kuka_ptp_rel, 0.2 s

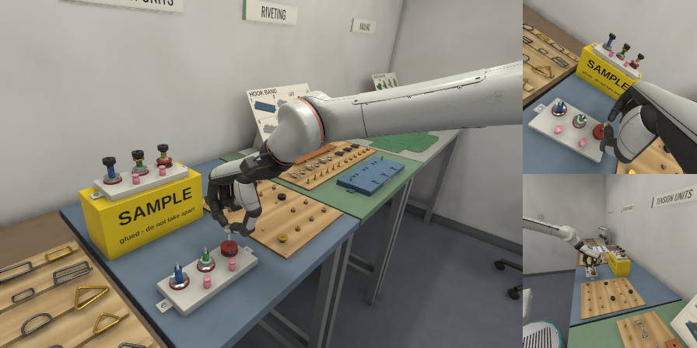R joints 10 -1 109 -10 38 -1, 635 -77 71, 4 7 -100, 96 -29 2, 3, tips 24 48 155, 26 81 157, 10 63 92, -14 60 82, -31 59 74. Torso joints 334. Camera 369 363 441, 37 -83 -42, -90 -43 5

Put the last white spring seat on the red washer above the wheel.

GRIP(0.0)
